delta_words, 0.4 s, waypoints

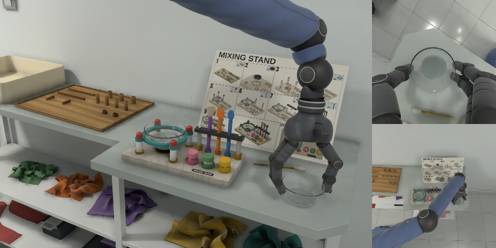R 295 470 745, -1 98 -18, -100 -1 -2, 90, tips 0 -61 177, 15 53 178, -15 51 178. Base. Camera 518, 1 40 92, 100 -3 0

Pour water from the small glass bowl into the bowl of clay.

R down 5 away 1 tipaway 0 close 15t500518499i500481498m500482498 B500500500
